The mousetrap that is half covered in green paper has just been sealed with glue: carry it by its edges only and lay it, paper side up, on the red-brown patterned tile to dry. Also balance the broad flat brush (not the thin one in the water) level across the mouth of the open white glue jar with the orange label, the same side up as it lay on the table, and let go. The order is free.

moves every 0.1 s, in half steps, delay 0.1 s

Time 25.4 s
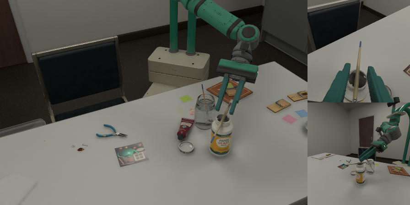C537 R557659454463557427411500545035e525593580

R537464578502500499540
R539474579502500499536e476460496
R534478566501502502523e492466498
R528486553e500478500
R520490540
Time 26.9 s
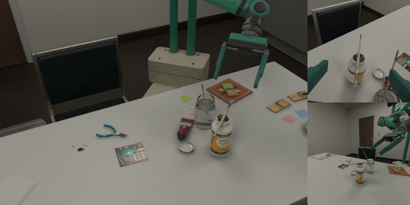C537 R569647477463557427411500545128e515579578

hold
hold
hold
hold
hold
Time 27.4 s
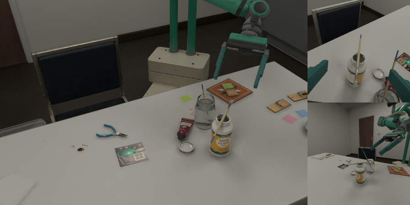C537 R569647477463557427411500545128e515579578

done
